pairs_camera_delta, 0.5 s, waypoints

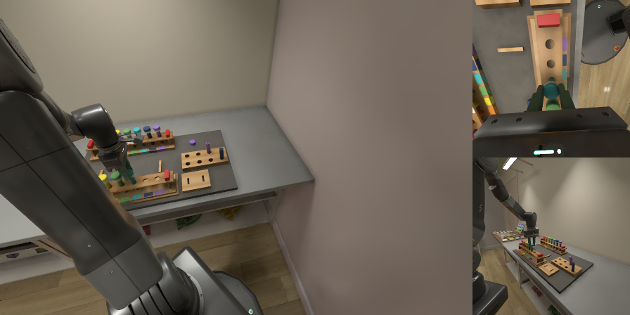R -382 55 683, 0 70 71, 27 69 -67, 28. Base. Camera 654, 0 -70 -71

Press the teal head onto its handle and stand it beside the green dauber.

position x=+0 y=+2 z=+3 rotation rx=+0.1 ry=+0.0 rz=+0.0 grip=+14 | base forward=+0 left=+0 turn_left=+0.0
